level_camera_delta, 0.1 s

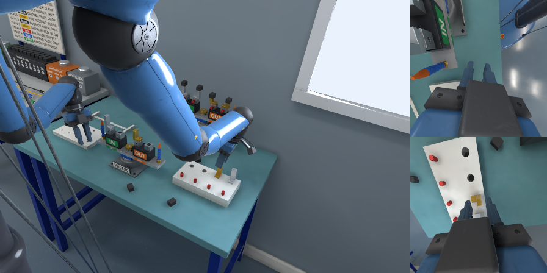R 131 674 862, -18 98 9, 46 0 89, 34. L -423 675 935, 24 94 -24, -71 0 -71, 25. Base. Camera 779, 5 55 84, 100 -10 0

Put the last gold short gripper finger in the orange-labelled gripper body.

R500504500500500500500 L500500500 B500500500
